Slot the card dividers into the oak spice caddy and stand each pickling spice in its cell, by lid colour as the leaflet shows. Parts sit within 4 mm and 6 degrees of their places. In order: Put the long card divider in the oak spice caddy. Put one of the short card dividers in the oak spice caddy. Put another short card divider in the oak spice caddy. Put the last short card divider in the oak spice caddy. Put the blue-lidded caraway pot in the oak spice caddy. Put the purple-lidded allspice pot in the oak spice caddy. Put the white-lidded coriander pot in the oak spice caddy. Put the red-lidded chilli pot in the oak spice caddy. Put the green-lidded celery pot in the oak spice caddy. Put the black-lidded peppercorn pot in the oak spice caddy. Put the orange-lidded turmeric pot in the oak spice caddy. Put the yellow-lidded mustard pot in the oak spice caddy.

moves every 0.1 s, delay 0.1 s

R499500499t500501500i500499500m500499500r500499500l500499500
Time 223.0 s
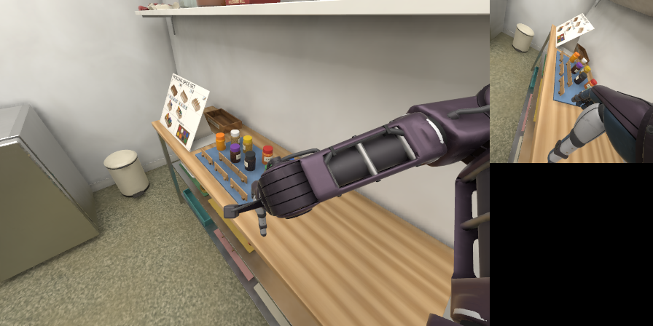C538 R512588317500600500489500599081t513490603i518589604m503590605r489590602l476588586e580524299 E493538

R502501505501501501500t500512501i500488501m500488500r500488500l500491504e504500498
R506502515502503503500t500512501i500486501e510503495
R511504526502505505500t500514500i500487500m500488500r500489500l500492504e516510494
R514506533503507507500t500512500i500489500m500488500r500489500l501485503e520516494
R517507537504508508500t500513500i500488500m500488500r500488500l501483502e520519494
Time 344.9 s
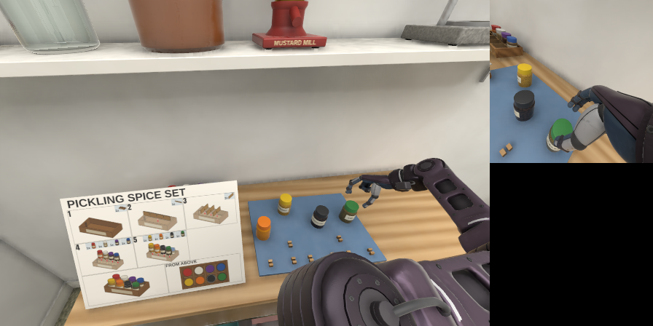C538 R597620354468594487463500593052t513507604i520571605m506572605r492534555l482533550e599573277 E450538

hold
R499500499
hold
R498501500t500505500i500495500m499495500
R498507500
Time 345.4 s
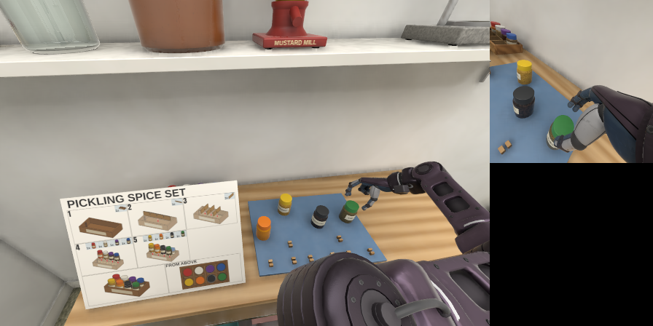C538 R597621354468594487463500593052t513507604i520571605m506572605r492534555l482533550e599574277 E450538

R498515500t500505500i500495500m500495500
R498519499t500504500i500495500m500495500
R498517500t500504500i500495500m500495500
R499510499500500500500t500504500i500495500m500501500
Rt500502500i500499500m500499500
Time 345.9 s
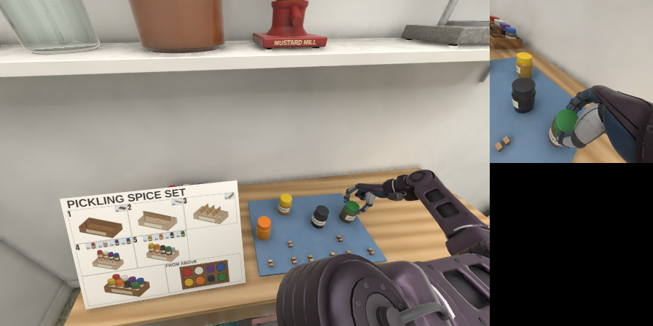C538 R597629354468594487463500593038t513513605i520564605m505564605r492534555l482533550e597577278 E450538

R499501499t500509499i499496499m500495499r500500499l501500499
Rt501515497i499492498m500491498r500500497l501500498
Rt500512498i499493499m500494499
R499495500t501514497i499492499m500493498l501500498
R499485499t501514497r500500498l500500498
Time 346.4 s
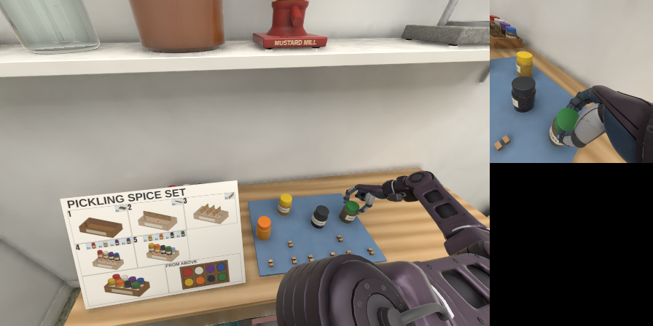C538 R597629354468594487463500593036t513515604i520563605m505564605r492534552l483533548e597578278 E450538

R499471499t501516497i499491499m500492498r500500498
R499458499r500500498l500500498e507474497
R494452500500499500500i499491498r500500498e508466499
R485452501500497500500
R471462503500495500500r500501498l500501498
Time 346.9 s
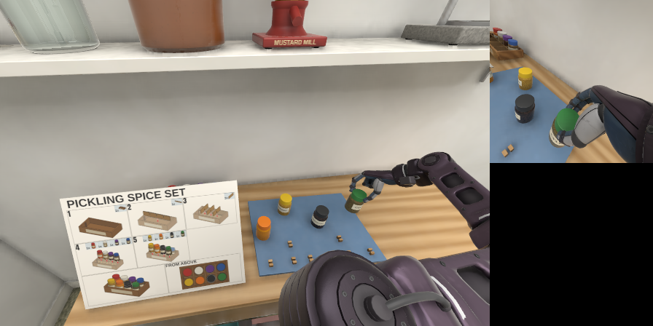C538 R596611354469594487462500593036t513515604i520563605m505564605r492534550l482533545e600568276 E450538

R456477504500492501500
R446489505500490501500
R443496505500489500500
R441498505500489500500r499501499l500501500
R441499505500489501500
